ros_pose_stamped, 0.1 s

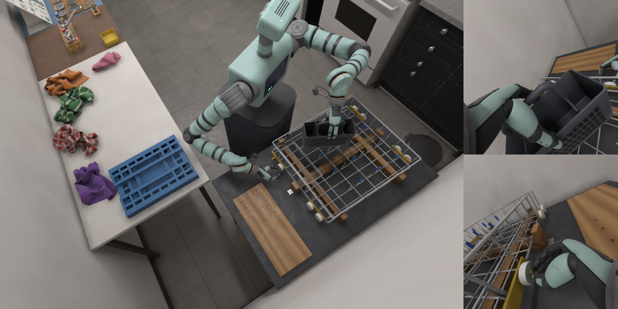R 314 -308 911, 33 87 -36, 84 -45 -30, 4, tips 11 31 102, 19 49 103, 5 48 103. L 427 -126 1155, 0 0 -100, -62 78 0, 72, tips 13 3 105, 20 -84 106, 6 -81 106. Base. Camera 529 -771 2101, -34 30 -89, 79 61 -10
right_pose: {position: {x: 0.3145, y: -0.3080, z: 0.9109}, orientation: {x: -0.748, y: -0.350, z: -0.407, w: 0.391}}
right_gripper: {position: 0.0044}
right_thumb: {thumb_x: 0.0105, thumb_y: 0.0314, thumb_z: 0.1020}
right_index: {index_x: 0.0187, index_y: 0.0488, index_z: 0.1026}
right_middle: {middle_x: 0.0050, middle_y: 0.0480, middle_z: 0.1035}
left_pose: {position: {x: 0.4270, y: -0.1255, z: 1.1550}, orientation: {x: -0.331, y: 0.944, z: 0.002, w: 0.000}}
left_gripper: {position: 0.0725}
left_thumb: {thumb_x: 0.0128, thumb_y: 0.0027, thumb_z: 0.1048}
left_index: {index_x: 0.0197, index_y: -0.0838, index_z: 0.1060}
left_middle: {middle_x: 0.0056, middle_y: -0.0808, middle_z: 0.1055}
base: {forward: 0.0000, left: 0.0000, turn_left: 0.000}

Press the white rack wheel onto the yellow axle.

right_pose: {position: {x: 0.3188, y: -0.2929, z: 0.9107}, orientation: {x: -0.746, y: -0.354, z: -0.406, w: 0.393}}
right_gripper: {position: 0.0000}
right_thumb: {thumb_x: 0.0140, thumb_y: 0.0408, thumb_z: 0.0992}
right_index: {index_x: 0.0193, index_y: 0.0470, index_z: 0.1030}
right_middle: {middle_x: 0.0045, middle_y: 0.0456, middle_z: 0.1026}
left_pose: {position: {x: 0.4291, y: -0.1226, z: 1.1551}, orientation: {x: -0.331, y: 0.944, z: 0.001, w: -0.001}}
left_gripper: {position: 0.0573}
left_thumb: {thumb_x: 0.0127, thumb_y: -0.0140, thumb_z: 0.1060}
left_index: {index_x: 0.0188, index_y: -0.0788, index_z: 0.1070}
left_middle: {middle_x: 0.0056, middle_y: -0.0722, middle_z: 0.1051}
